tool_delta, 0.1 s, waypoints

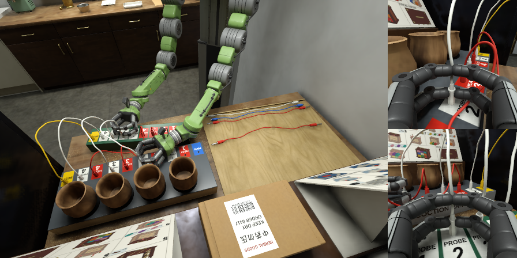R -338 582 505, -16 -1 -99, -99 -2 16, 0, tips 19 -5 128, 18 6 130, -18 10 128, -18 -10 128. L -231 585 368, -79 4 -61, -61 1 79, 0, tips 19 4 130, 18 -6 130, -18 -10 129, -18 10 128. Base. Camera 1544, -3 75 66, 100 4 0

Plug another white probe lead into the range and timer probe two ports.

R485499499500497500500t499522481i500467467m500468472r500533471 L486501501500497499500t499478479i500533467m500533471r500468470 B500500500
